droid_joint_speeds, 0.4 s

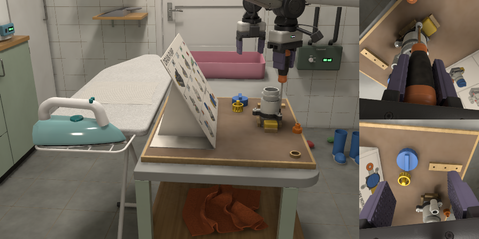R joints 60 41 -77 85 -112 81 75, 560 -259 217, 0 0 -100, -52 -85 0, 70. L joints 80 -6 -114 102 76 -70 -74, 311 -123 232, -1 0 -100, 12 99 0, 29. Torso joints 601. Base. Camera -378 854 523, 72 -59 -38, -64 -77 -1

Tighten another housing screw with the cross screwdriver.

[0.00, 0.00, 0.00, 0.00, 0.00, 0.00, 0.00, 0.26, 0.15, -0.08, -0.13, 0.01, 0.10, 0.16, -1.78, 1.00, -0.001, 0.000, 0.000, 0.000]
